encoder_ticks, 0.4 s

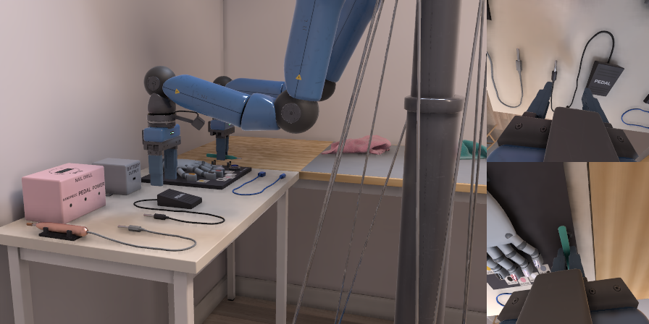R joints 1 18 75 0 -92 -6, 554 -220 47, 3 1 -100, 10 -99 0, 10. L joints 9 3 104 0 -107 -2, 447 272 93, 0 0 -100, 12 -99 0, 60. Torso joints 758. Base. Camera -258 1288 387, 43 -88 -21, -90 -44 0
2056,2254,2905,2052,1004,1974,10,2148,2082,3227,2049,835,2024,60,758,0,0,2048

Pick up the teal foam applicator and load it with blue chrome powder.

2033,2076,3166,2076,1200,1993,0,2148,2083,3225,2049,835,2024,60,758,0,0,2048
